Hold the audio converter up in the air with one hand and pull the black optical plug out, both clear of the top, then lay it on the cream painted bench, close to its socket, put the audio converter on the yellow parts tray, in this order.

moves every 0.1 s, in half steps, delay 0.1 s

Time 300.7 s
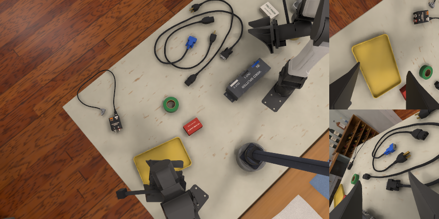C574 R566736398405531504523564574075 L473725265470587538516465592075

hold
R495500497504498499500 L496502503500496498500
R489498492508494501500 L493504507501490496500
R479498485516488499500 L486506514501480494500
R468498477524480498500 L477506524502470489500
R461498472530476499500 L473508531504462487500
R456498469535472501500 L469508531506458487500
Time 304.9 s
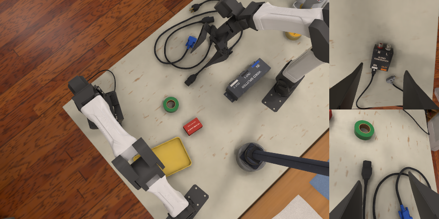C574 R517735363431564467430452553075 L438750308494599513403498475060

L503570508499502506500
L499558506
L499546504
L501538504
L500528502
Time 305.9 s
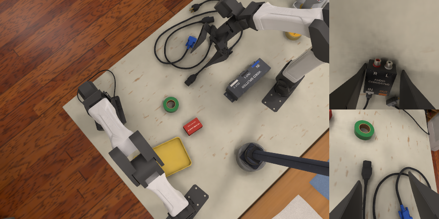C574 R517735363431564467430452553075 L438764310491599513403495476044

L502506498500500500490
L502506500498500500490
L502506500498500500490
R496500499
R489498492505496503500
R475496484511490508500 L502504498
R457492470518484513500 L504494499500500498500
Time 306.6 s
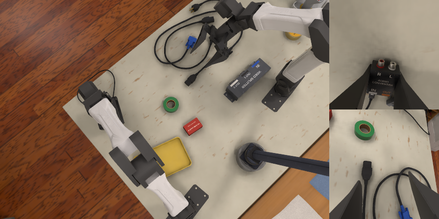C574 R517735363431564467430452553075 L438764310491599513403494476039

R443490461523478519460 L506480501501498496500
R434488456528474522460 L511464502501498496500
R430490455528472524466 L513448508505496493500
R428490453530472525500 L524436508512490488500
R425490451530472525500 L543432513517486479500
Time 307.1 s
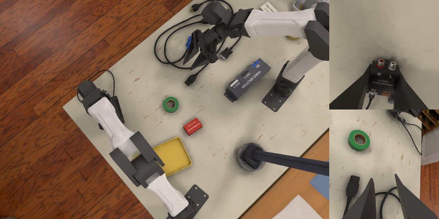C574 R505733355428560465431435532030 L439761309494599513403498474039

R427490451530472525500 L553436514520484474500
R427490451530472525500 L558446511522482470500
R427490451528472524500 L558450511523480468500
R427490451528472524500 L562454508523480468500
R427490451530472525500 L564456506521480468500
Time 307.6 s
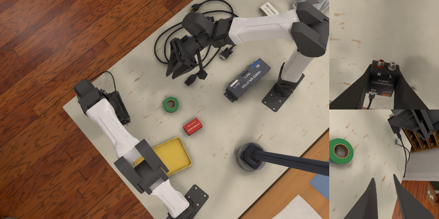C574 R490731344425554463441419502030 L450750312511596526409520464039

R427490451530472525500 L563460504519482469500
R420496446528472524500 L552466506518484473500
R418504444526476520500 L537474506515488481500
R427516451516484514500 L523482504510492488500
R441522463
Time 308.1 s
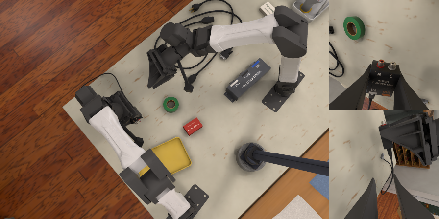C574 R474729334424549458458413474030 L462743313526588540420543458039

R464520479505496503500
R480510489502498502500
hold
hold
R487504494498498498500
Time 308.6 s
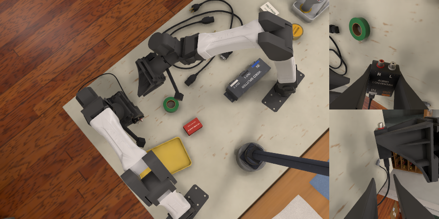C574 R466732329424549457462413469030 L463742313528587542422545457039

R476508488493494495500
R464514479489492492500
R460518476489492492500
R462522476
R468522479
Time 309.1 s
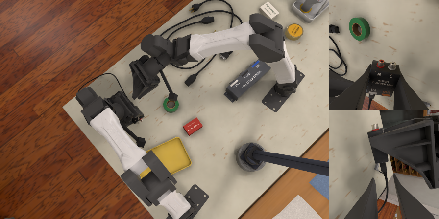C574 R461734326427549452460413472030 L463742313528587542422545457039

R477520481497498496500
R481516485
R486512490
hold
hold
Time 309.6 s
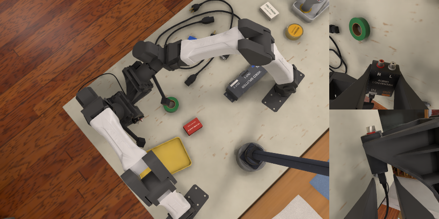C574 R456737323428549450459413473030 L463742313528587542422545457039

hold
R500498498502502498470
R502494498504504497500
R504496497
hold
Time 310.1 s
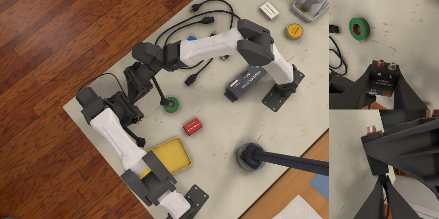C574 R456737323428550451458413473009 L463742313527587542422545457039

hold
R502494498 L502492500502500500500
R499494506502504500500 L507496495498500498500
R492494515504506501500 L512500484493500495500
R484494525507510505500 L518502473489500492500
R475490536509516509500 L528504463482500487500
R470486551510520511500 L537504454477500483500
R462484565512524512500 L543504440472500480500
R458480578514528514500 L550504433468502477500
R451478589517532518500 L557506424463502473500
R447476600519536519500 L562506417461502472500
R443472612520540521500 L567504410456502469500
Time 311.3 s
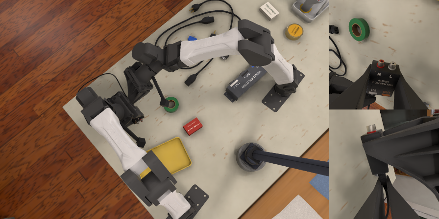C574 R455738324427551454457414473009 L464742312529587540422546457039

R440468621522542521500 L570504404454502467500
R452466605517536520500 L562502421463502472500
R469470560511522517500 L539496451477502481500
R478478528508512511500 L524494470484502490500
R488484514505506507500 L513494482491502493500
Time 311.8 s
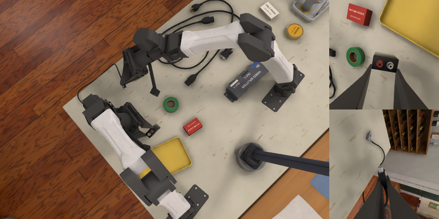C574 R448735342416547475459413473009 L473743299543588521429547447039

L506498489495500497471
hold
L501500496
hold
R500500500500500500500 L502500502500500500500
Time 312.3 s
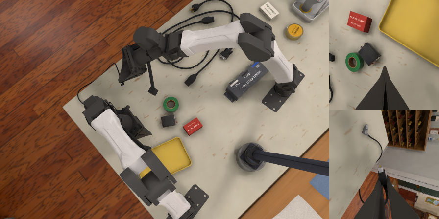C574 R447734344414547478460413472009 L475742297545588518430547446000

hold
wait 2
L500500500
R503500495500500498500 L498498500502498500540
R514502486501500492500 L494492503506494499540
R528504475501502484500 L486484504512486498540
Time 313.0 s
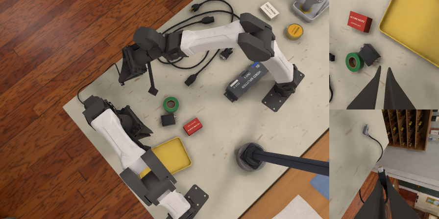C574 R447735343415547478459413472009 L475742297545587519431547446023

R550504456502504473500 L474474504520476497528
R562504442503504465500 L468466505526470496500
R564510433502504461500 L465462508530466495500
R558522432503506457500 L465462508532466495500
R540534431503506457500 L465462508532464495500
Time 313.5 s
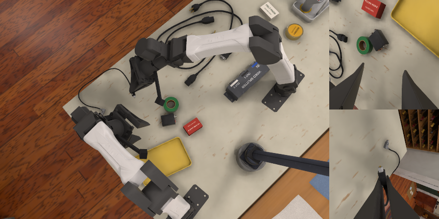C574 R458738333428566480439425473009 L469736299541581541443558442062

R519540428503506457500 L463460508532464495500
R496556424501506457500 L463460508531464493500
R485572421501506457500 L461460508531464493500
R480584428502504459500 L461460506529466493500
R484586440503504465500 L464462506528468496500
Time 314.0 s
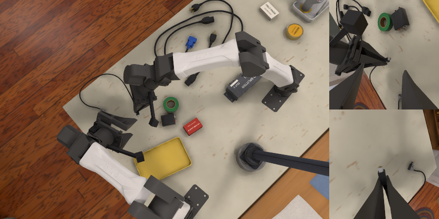C574 R459748317451586484418448475009 L460728300530567567461573444062

R491578459502502475500 L470468505524474496500
R498564476502502486500 L480478503518480497500
R502550488
R499538496 L496492499
R498534500
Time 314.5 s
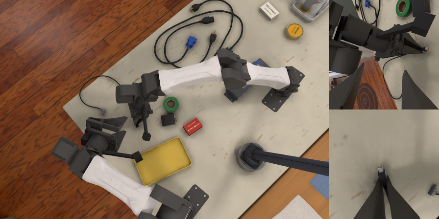C574 R457762311463592486411460476009 L455724301520557580471581449062

R504534497 L500496500
R506528499
hold
R506528499
hold
R504524501501500496517
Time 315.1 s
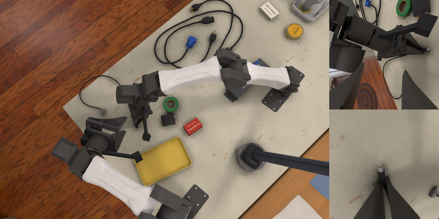C574 R457763310462591485412459476009 L455723301520557580471581449062

R504516501
R509510503
R515512504
R514502502
R516488501
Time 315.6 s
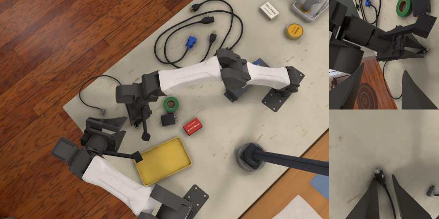C574 R457762310461591485412458476026 L455723301520557580471581449062

R517474507503498495500
R521450507504494499500
R525434506507486503530
R527436506511474508500
R529454505515464508500
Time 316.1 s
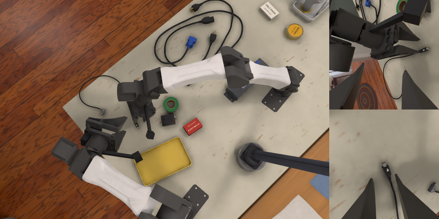C574 R462756311465593485412462471046 L455723301520557580471581449062

R530472509519460507500
R535486506519458505500
R537490504519458505500
R539490502521458505500
R535486503519456507500
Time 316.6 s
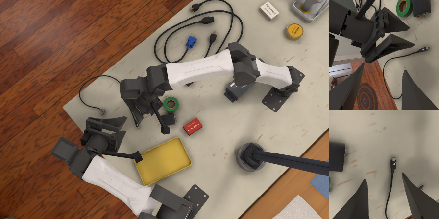C574 R469751313465593487427464441056 L455723301520557580471581449062

R533484503519456507500
R533484505519456507500
R531486505519458507500
R533486505519458507500
R533488505519458507500
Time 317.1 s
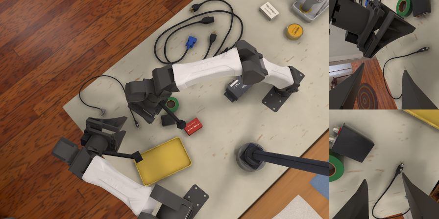C574 R476749313465593489452472417056 L455723301520557580471581449062

R533488503519456507500
R535488503519456507500
R535486503519456507500
R533486503519458507500
R531486503519458507500
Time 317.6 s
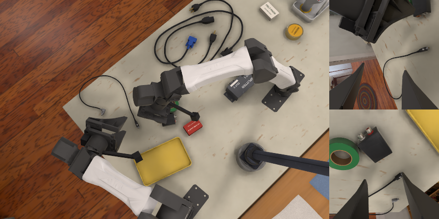C574 R483747314464593491482484403056 L455723301520557580471581449062

R531488505519458505500
R531488505519458505500
R527492504517462505500
R516504501513472506500
R506512501509482505500
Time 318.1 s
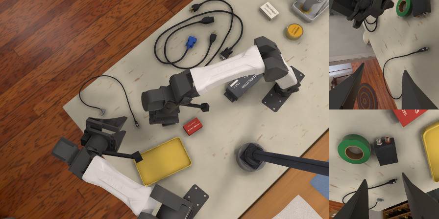C574 R490746315464593493513498401056 L455723301520557580471581449062

R500512502
hold
hold
hold
R495512493496502501500
R488530488494504499500
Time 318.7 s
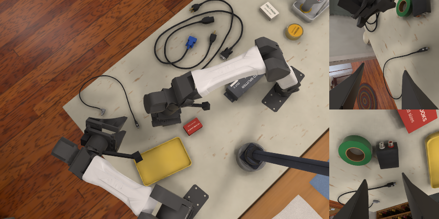C574 R490748315463593494518500402056 L455723301520557580471581449062

R483552482490508500500
R481570483489508498500
R483570484
R484558490495504497500
R487544496
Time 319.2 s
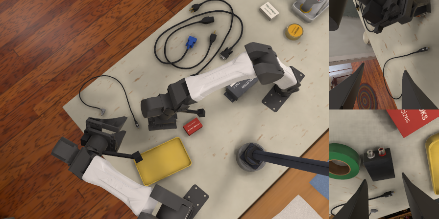C574 R486759312463592489513494401056 L455723301520557580471581449062

R491534497
R496524499
R498516498
hold
R500508500500500498460
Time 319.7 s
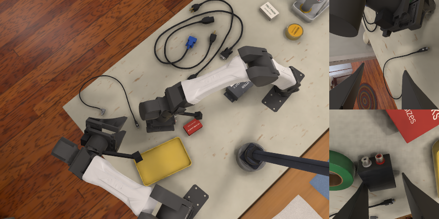C574 R484763311463592489513494401056 L455723301520557580471581449062

R500506500500500500460
R498506502500502500460
R500506502500502498490
R500506500498500498490
R500506500500500500490
hold
R500506502
R500504502
R500494500
R500478498
R498458502498502498500
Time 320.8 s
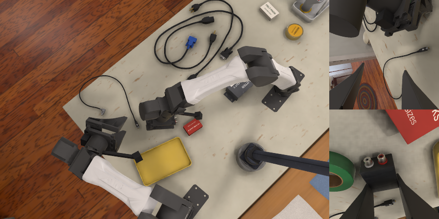C574 R485763311464593490513494401040 L455723301520557580471581449062

R494442501494502503500
R490432502485506506500
R487430510473510510500
R486440516463514512500
R487452520459516513500
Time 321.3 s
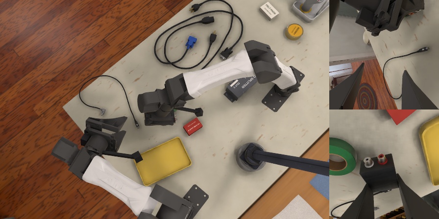C574 R484753313462591482509484402040 L455723301520557580471581449062

R489464518457516511500
R491470518459516511500
R491472518459516511500
R489470518458516513500
R487468518458516513500
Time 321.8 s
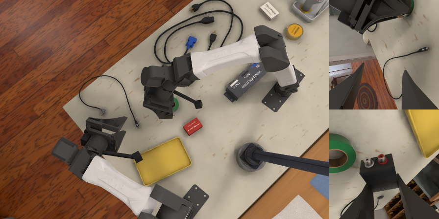C574 R482747317453579461499456410040 L455723301520557580471581449062

R487468518458516513500
R487466518458516513500
R487466518458516513500
R487466520458516513500
R489466520458514513500
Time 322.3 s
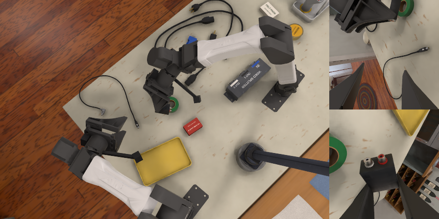C574 R480743321441561446493430429040 L455723301520557580471581449062

R489466522458514513500
R491466522458514513500 L502496500
R491466522458516513500 L509498505508498497500
R491464522458516513500 L517502507515496494500
R491462522458516515500 L532508511524496488500
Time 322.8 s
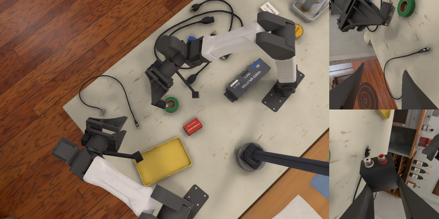C574 R477738326429535439492410458040 L457723302520554582473583452062

R491462522458514515500 L545510513534496484500
R491468522459514513500 L553510516540496481500
R494474523459514511500 L559510517541496479500
R496478523459514511500 L562510518541496479500
R497478521461512510500 L560510521541496479500
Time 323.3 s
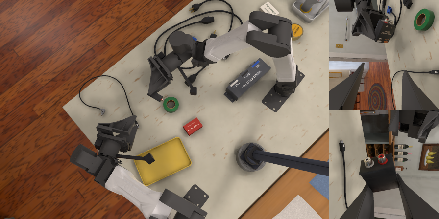C574 R475732331420512441496401484040 L466726305522530593485595472062

R497480517467510509500 L562508531542498481500
R496482513475508508500 L563502540540500481500
R497486509485504506500 L552496548528502487500
L536494547
L521496531
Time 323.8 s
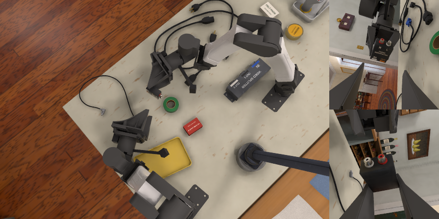C574 R474728334417497445501400504040 L477727315521502598497600499062

R500498502
hold
L501502504500500498500
hold
hold
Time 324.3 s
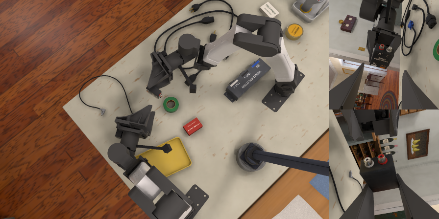C574 R474728334417496445501400505040 L479728317522502598498600499062

L504498514503498506500
L511498529508498509500
L515498544510496515500
L516496552511496518500
L514498552508496515500
